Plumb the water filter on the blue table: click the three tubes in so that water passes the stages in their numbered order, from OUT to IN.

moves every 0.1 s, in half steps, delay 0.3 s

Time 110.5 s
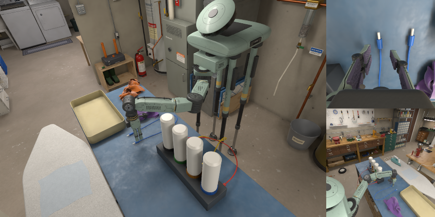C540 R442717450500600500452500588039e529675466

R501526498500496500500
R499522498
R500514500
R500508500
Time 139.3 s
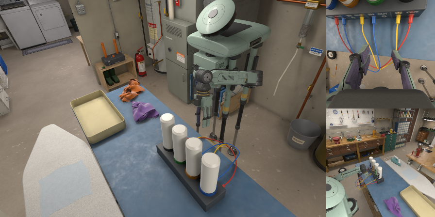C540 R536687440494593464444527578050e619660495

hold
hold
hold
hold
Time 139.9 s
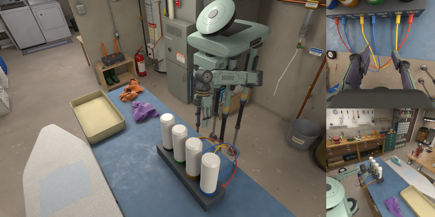C540 R536687440494593464444527578050e618660495

done
